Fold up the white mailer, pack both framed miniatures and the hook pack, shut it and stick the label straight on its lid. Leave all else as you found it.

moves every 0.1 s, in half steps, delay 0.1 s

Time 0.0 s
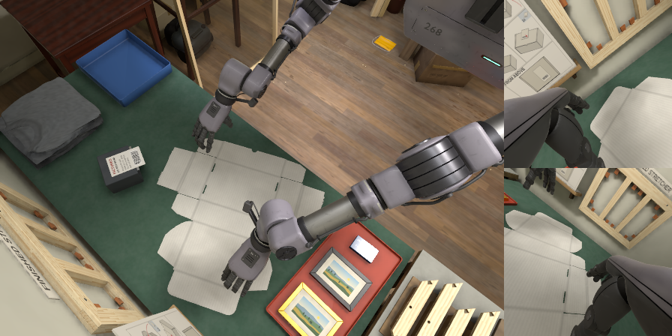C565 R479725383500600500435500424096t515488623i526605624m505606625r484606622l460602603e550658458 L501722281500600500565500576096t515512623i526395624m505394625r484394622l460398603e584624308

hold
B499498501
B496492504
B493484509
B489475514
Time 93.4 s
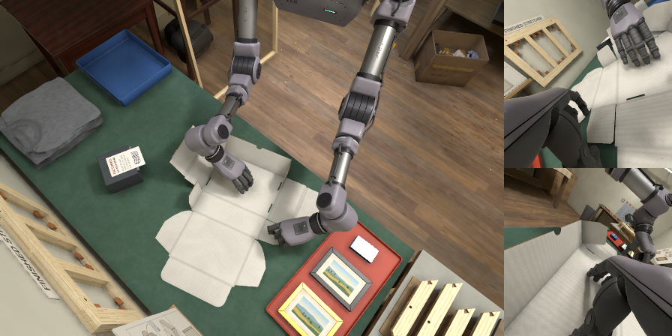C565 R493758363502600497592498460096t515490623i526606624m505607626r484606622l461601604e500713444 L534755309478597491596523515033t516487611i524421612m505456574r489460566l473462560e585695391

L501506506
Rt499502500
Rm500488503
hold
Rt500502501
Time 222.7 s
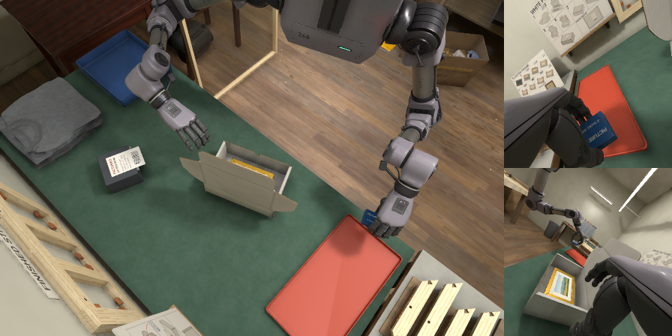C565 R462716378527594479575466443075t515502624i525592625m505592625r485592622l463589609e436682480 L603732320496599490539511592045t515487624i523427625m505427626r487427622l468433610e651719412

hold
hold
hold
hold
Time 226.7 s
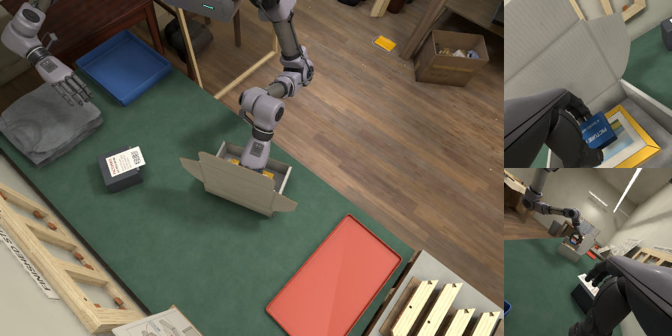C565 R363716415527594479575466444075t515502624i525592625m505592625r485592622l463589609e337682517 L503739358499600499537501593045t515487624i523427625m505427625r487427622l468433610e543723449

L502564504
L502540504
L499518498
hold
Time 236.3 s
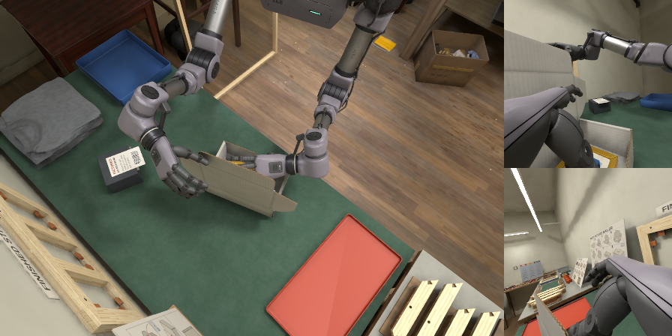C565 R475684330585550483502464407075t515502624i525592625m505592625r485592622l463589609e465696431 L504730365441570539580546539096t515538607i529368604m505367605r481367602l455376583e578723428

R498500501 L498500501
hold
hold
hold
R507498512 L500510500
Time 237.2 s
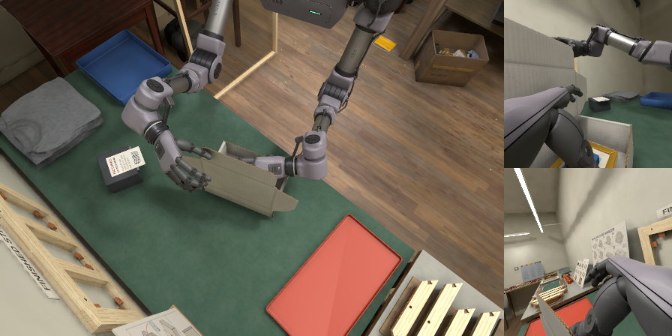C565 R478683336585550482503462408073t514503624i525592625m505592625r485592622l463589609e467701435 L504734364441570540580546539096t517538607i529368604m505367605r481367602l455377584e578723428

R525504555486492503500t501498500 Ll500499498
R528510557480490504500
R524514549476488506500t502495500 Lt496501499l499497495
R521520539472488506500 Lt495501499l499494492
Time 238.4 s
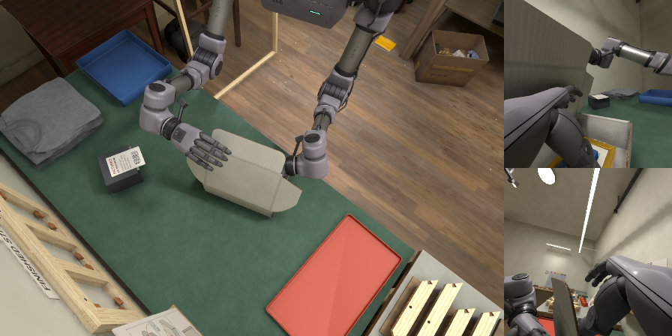C565 R485694351582550471531420449066t516511625i525592625m505592625r485592622l463589609e465711448 L505734365443572540581543539096t516535608i529368604m505367605r481369604l457383591e578724429

R458448502496500502500t499476496 Lt494506495l497486479
R439440496512506493500t502478496 Lr500497497l496485477
R433462486525514487500 Lt494506494r500501500
R435494480532518483500t507491498 Lt494506495
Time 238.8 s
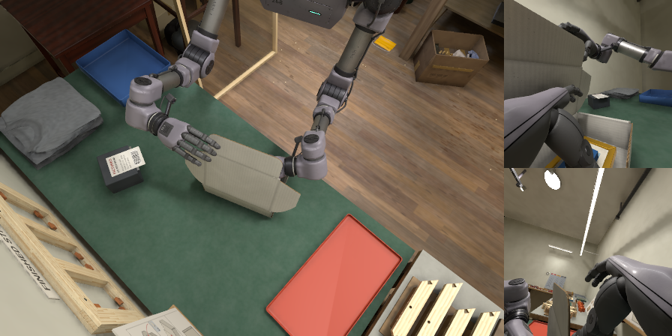C565 R474685350582549471528422444088t513489622i525592625m505592625r485592622l463589609e457706446 L504735364443572540581543539096t514538606i529368604m505367605r481366600l454372576e577723428

R444516476534520482500t503506501 Lt496505496r500501501l499497495
R450528474534518482500t500513503 Ll500501502
R453530475533518485500t499513502 Lt497505496l500502504
R450530474531518486500t499508501 Ll501502504
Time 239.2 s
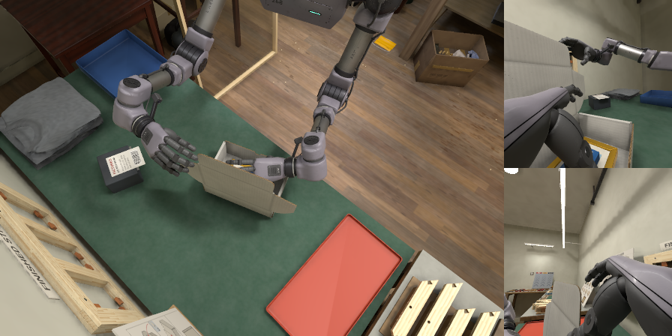C565 R465688345584546472512433427081t516496624i525592625m505592625r485592622l463589609e454704446 L504734364442571540581544539096t514538606i529368604m505367605r481366601l454369572e577723428

R451532476531518486500 Ll501502504
R451536476533520485500 Lt497505496l500502504
R456544478531518486500
R470570482525516487500 Lt497505496
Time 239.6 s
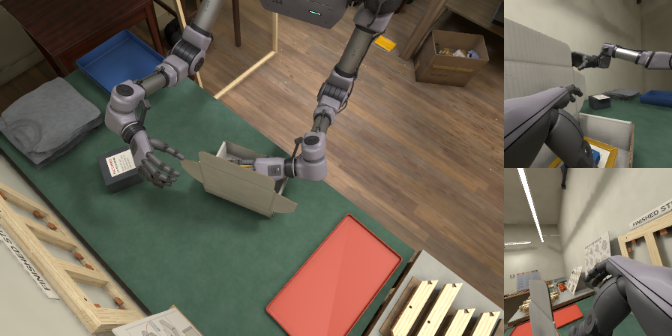C565 R454697339585544472494454411075t515501624i525592625m505592625r485592622l463589609e451701444 L504734364442571540581544539096t514538606i529368604m505367605r481367601l454372578e578723428

R486594487519512490500 Lt498505496l500501502
R504608495 Ll500502502
R513602500504502500500 Ll500502503
R513570502
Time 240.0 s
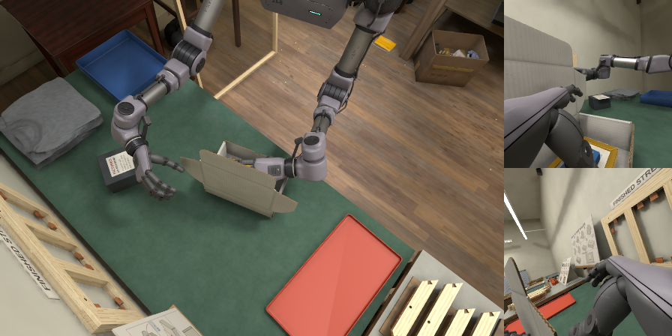C565 R453717337586542471487463408075t515501624i525592625m505592625r485592622l463589609e453702444 L504735364442571540581544539096t515538606i529368604m505367605r481367601l455374581e578723428

R506526503 Ll500501502
Ll500500501
R501502502
Lt498505496
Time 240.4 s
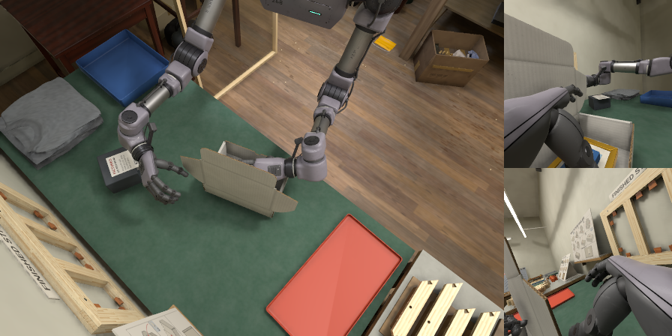C565 R454720337586542471487463408075t515501624i525592625m505592625r485592622l463589609e454702444 L504735364442571540581544539096t515538606i529368604m505367605r481367601l455376583e578723428

hold
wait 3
R502502504
hold
hold
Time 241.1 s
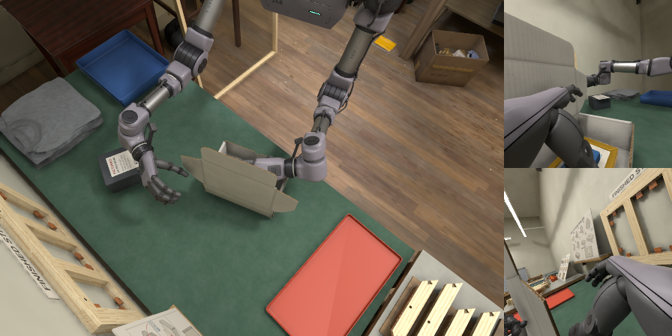C565 R454720337586543471487463408075t515501624i525592625m505592625r485592622l463589609e454703444 L504735364442571540581544539096t515538606i529368604m505367605r481367601l455376583e578723428

Ll500498498
hold
R495478503
R486434503 Ll500498498
R480400501
R485392501501498502500 Lt498504497
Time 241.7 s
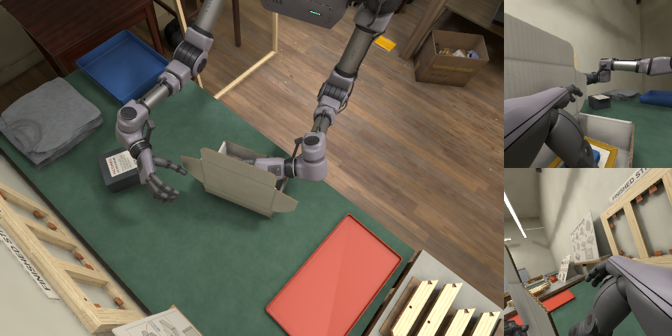C565 R452714337586542471487463408075t515501624i525592625m505592625r485592622l463589609e453702444 L504735364442571540581544539096t515538606i529368604m505367605r481367601l455375582e578723428

R508394502502494504500 Ll500498497
R539402502501488506500
R569414497500484509500
R585428493500484509500
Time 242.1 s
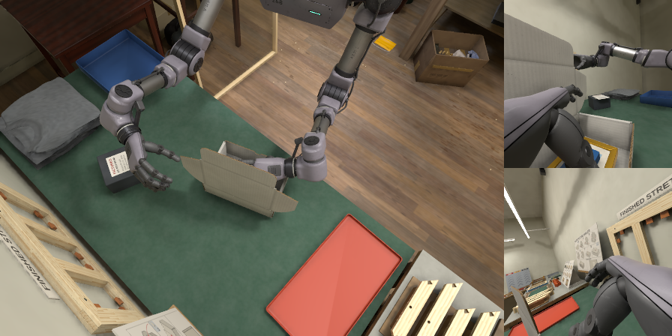C565 R456690338586546476494463407075t515501624i525592625m505592625r485592622l463589609e454699440 L504735364442571540581544539096t515538606i529368604m505367605r481367601l455375582e578723428

R594456484499488507500
R602486475500492504500
R591502488499496503500 Ll500498497
R560502523496496500500
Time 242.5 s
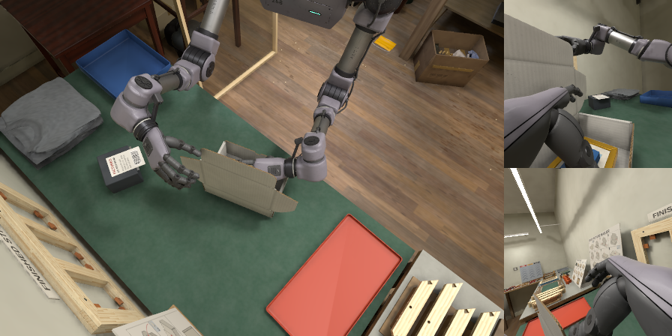C565 R476683334585550483503463407075t515502624i525592625m505592625r485592622l463589609e467700433 L504735364442571540581544539096t515538606i529368604m505367605r481367601l455375582e578723428

R532502551492496502500
R524504562488494502500
R525508559483492502500t502497500 Ll499497495
R524512558480490504500t503495500 Ll499496494
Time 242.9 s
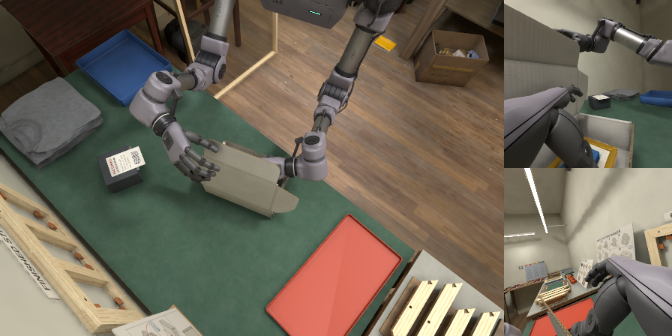C565 R483683344584550481506457410070t513506624i525592625m505592625r485592622l463589609e470708441 L505734364442571539581545539096t514537607i529368604m505367605r481367601l456378585e578724429

R525518555478488505500t503493500 Ll499495493
R526522552473486505500t504491500
R520520542478488505500t504490500 Lt501506495l498492488
Rt503489499 Ll498490486
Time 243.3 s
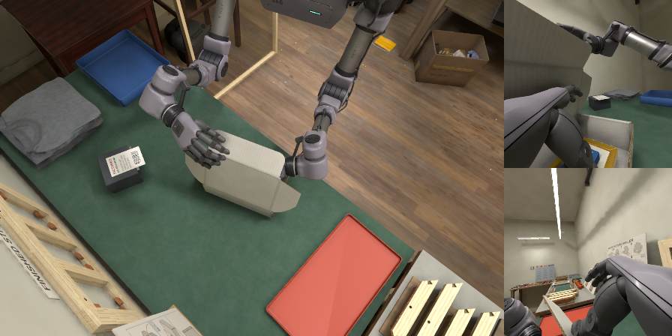C565 R487686353584550480514444418070t514507625i525592625m505592625r485592622l463589609e471713448 L505734364442571539581545539096t513537607i529368604m505367605r481367601l457382591e578724429

R504506507497498499500t503488499 Lt502506495l497488484
Rt502488498 Ll497488483
Rt502487498 Lt502507495l497488482
Ll497488481
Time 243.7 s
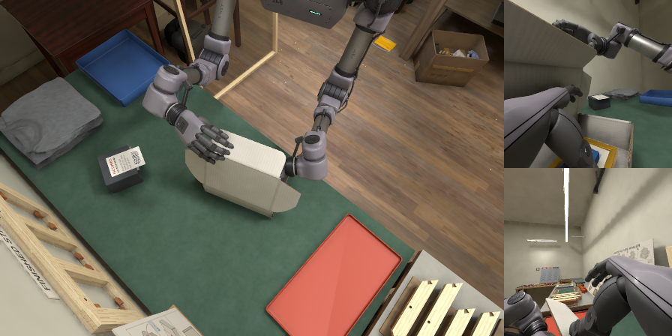C565 R488687356584550479517439422072t516505625i525592625m505592625r485592622l463589609e471715451 L505734364442571539581544538096t514537607i529368604m505367605r481367601l456381589e578723428

Rt501487498 Ll497488481
Rt500488498
Rt499490498
R500504500t498492499 Lt501506495l498491484
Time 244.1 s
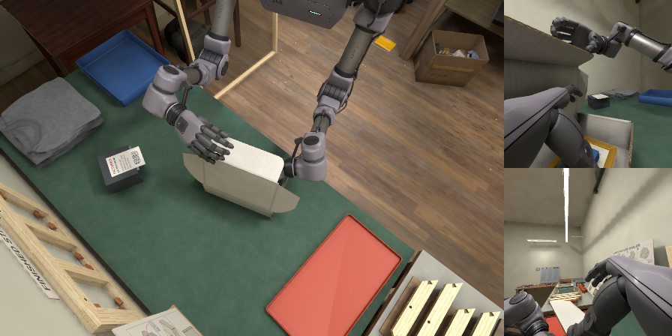C565 R488687356584550480517440422080t517497624i525592625m505592625r485592622l463589609e471715451 L504735364443572541582543538096t516538606i529368604m505367605r481367601l455374580e577723428

Rt498504501
Rt498509501 Ll499497493
Rt499508501
Lt499506495l500499497
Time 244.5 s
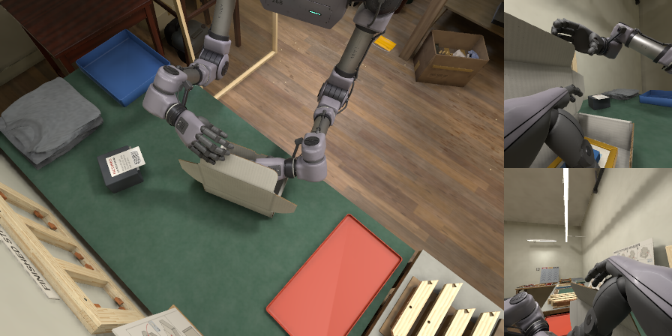C565 R488687356584550480517440422078t515499624i525592625m505592625r485592622l463589609e471715451 L504735364442571540581544538096t517538606i529368604m505367605r481367601l454369572e578723428

R499490498t500502500 Ll500500498
R495460487506502499500t500501500 Lt498506495l500501500
R489436472511504499500 Ll500501501
R482434453514506497500 Ll500502502
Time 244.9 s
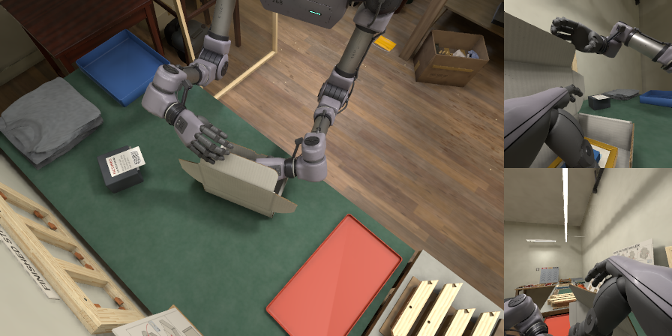C565 R488684354584550480516441421075t515501624i525592625m505592625r485592622l463589609e471713449 L504735364442571540581544538096t516538606i529368604m505367605r481367601l454370574e578723428

R477452440518508495500 Lt498505495l501502503
R472480431520510496500 Ll500502502
R471512434520508496500 Lt497505495l500501500
R477548449516508496500 Ll500500499
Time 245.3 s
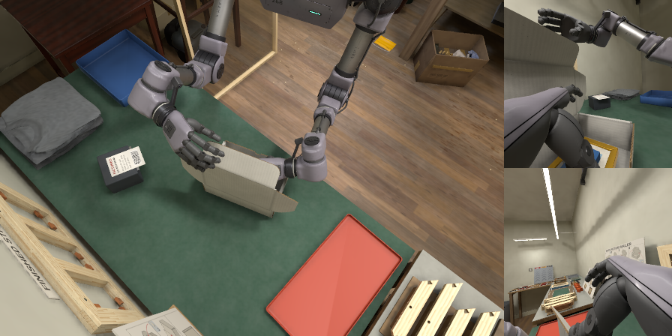C565 R482674341585550482510452413075t515501624i525592625m505592625r485592622l463589609e468701434 L504735364442571540581544539096t517538606i529368604m505367605r481367601l455375582e578723428

R488564477
R509552520496500502500 Ll500499498
R521528552484496504500
R528518562474490507500 Lt497505495
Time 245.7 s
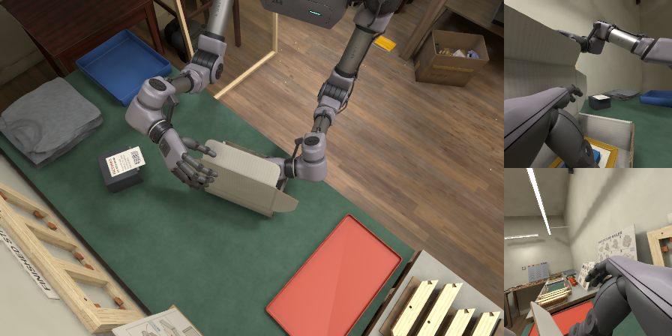C565 R482684339585550482508454411075t515501624i525592625m505592625r485592622l463589609e469705438 L504735364442571540581544539096t516538606i529368604m505367605r481367601l456377584e578723428

R526522557468486508500
R521530543466486509500 Lt497505496l499495494
R513532529468488508500 Ll499494492
R508524514480492504500t499496500 Ll499495493
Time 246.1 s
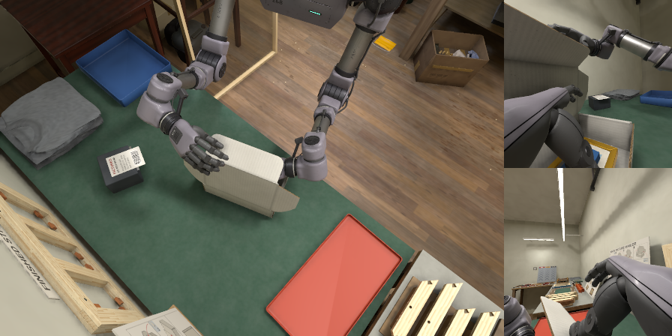C565 R486688349583550478518437425071t516506624i525592625m505592625r485592622l463589609e469711446 L504734364442571540581544539096t515538606i529368604m505367605r481367601l456378586e578723428

R503512505t498493500 Ll499495493
Rt497491500 Ll499495492
Rt497490499
Rt496489499 Ll499494491
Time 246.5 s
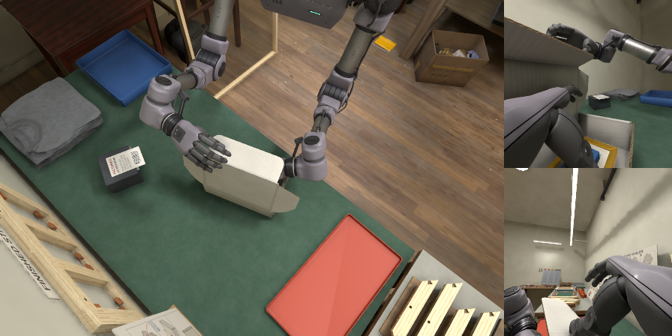C565 R486689350583550477521432429070t517507625i525592625m505592625r485592622l463589609e469712447 L504735364442571540581544539096t515538606i529368604m505367605r481367601l456377584e578723428

Rt496488498
R505512504496498502500t496488498 Ll498493491
R505520509488494504500t496487498
R505526509480492506500t496487498 Lt498505496
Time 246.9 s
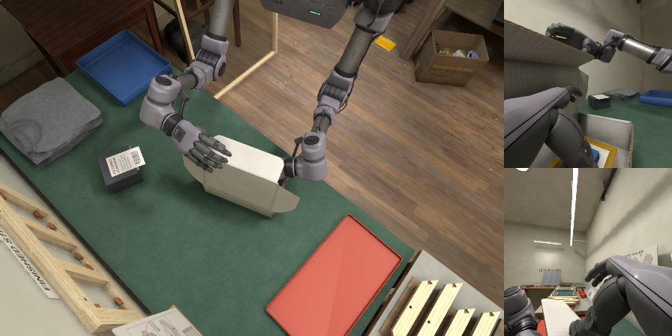C565 R487690350583550477522431431071t516506625i525592625m505592625r485592622l463589609e469712447 L504735364442571540581543539096t515538606i529368604m505367605r481367601l456377584e578723428

R501526502477492508500t496486498
R498524492475492509500t496486498 Lt499505496
R494524485473492510500t496486497 Ll498494490
R484502488477492508500 Ll499494490
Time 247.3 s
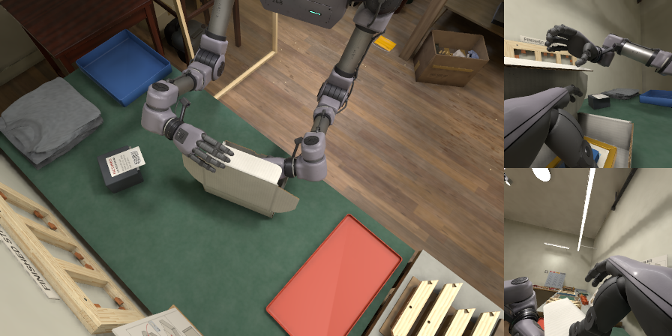C565 R487693349582550473529422445074t515502625i525592625m505592625r485592622l463589609e467710446 L504735364443571541581543539096t515538606i529368604m505367605r481367601l455375582e577723428

R468456499488496504500
R449432502504502498500 Ll500500499
R435446496517510493500t498496499 Ll501503505
R433480486526516486500t500501500
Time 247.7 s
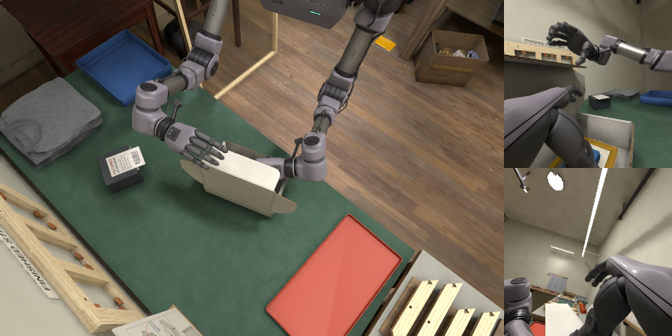C565 R479685348582550472531420449084t512492622i525592625m505592625r485592622l463589609e459705444 L504735364442571540581544539096t516538606i529368604m505367605r481367601l454372577e578723428

R440508480530518484500t501505501 Ll500502503
R448524478532518483500t502508502
R449532477533518485500t502507502 Lt497505496l500500499
R449534477533518485500t502505501
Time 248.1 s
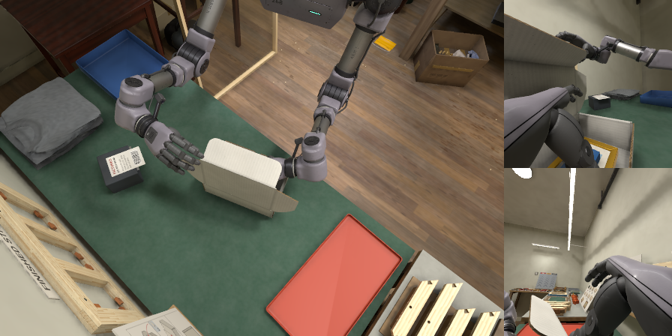C565 R468686344583547472517429432080t513497623i525592625m505592625r485592622l463589609e455704444 L504735364442571540581544539096t516538606i529368604m505367605r481367601l455375582e578723428

R449532477531518486500
R452536478531518486500
R452542478532518483500
R458558481530516484500
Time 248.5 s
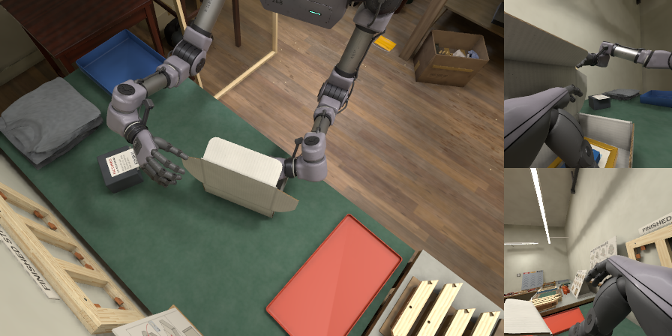C565 R457694339585544472499448414075t515502624i525592625m505592625r485592622l463589609e452700443 L504735364442571540581544539096t516538606i529368604m505367605r481367601l456377585e578723428

R471582484524514490500
R490602490517510493500 Lt497504496
R510610497 Ll499497496
R515594503 Ll499497497
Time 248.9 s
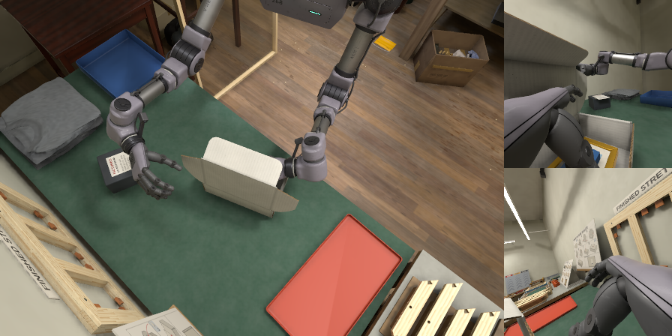C565 R452710335586542472488463408075t515502624i525592625m505592625r485592622l463589609e453700442 L504735364442571540581544539096t516538606i529368604m505367605r481367601l456377585e578723428

R512554505 Ll500499498
R504516503 Ll500498497
Ll500499500
hold
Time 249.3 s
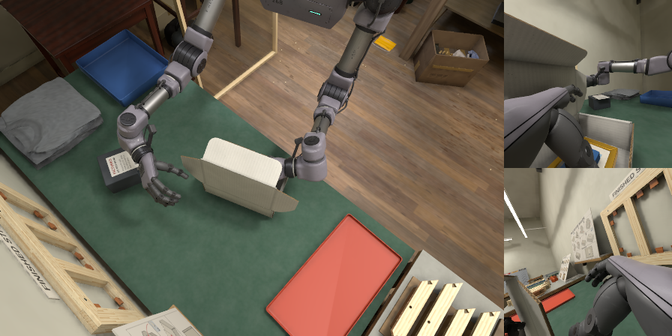C565 R454720336586542471488463408075t515502624i525592625m505592625r485592622l463589609e454701442 L504735364442571540581544539096t515538606i529368604m505367605r481367601l455376582e578723428

Ll500499498
hold
Ll500498498
R502502512502500499500
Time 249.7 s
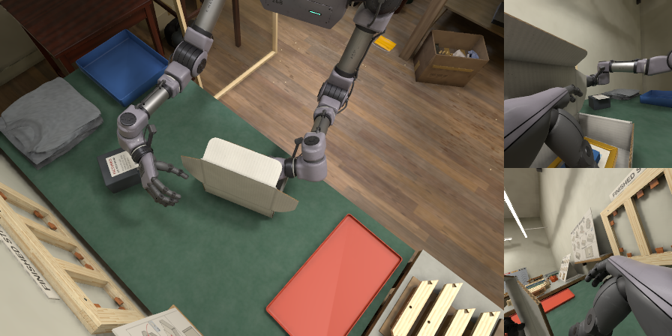C565 R454720336586542471488463408075t515502624i525592625m505592625r485592622l463589609e454701442 L504735364442571540581544539096t515538606i529368604m505367605r481367601l455376584e578723428

R508502528
R511502542500498500500
R515500544 Ll500498498
R517500541498494501500
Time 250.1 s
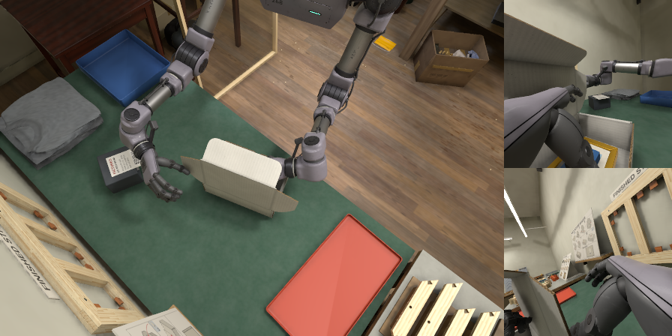C565 R455720341586542472488463408074t515502624i525592625m505592625r485592622l463589609e455707449 L504735364442571540581544539096t515538606i529368604m505367605r481367601l455376582e578723428

R524500537496490500500 Lt497504497
R530498534494488501500t501496500
R536498529494490501500
R540498524496490500500t503493500
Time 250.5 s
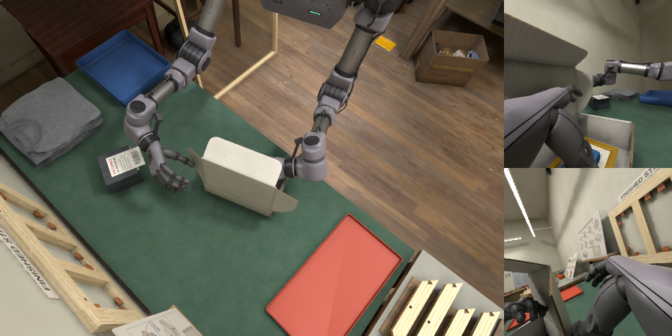C565 R460720349587543476494459409071t513506625i525592625m505592625r485592622l463589609e456711455 L504735364442571540581544538096t515538606i529368604m505367605r481367601l455376584e578723428

R543498518496490500500 Ll499497496
R544498510496492500500t504494499
R546498505496494500500 Ll499497495
R546498501497494499500 Ll499497495
